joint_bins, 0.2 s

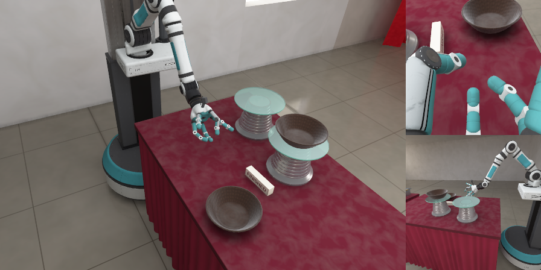R joints -9 38 114 14 -37 140, 757 76 138, 90 0 -43, -36 -53 -77, 41, tips 0 -28 147, 112 -36 129, 17 23 146, -17 23 146, -113 -36 129. Torso joints 625. Base. Camera 1612 -443 945, -68 38 -63, 45 89 5

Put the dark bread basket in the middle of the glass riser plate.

128 128 128 128 128 128 66 128 128 128 128 128 128 128 128 128 128 128 128 128 128 128 128 146 118 128
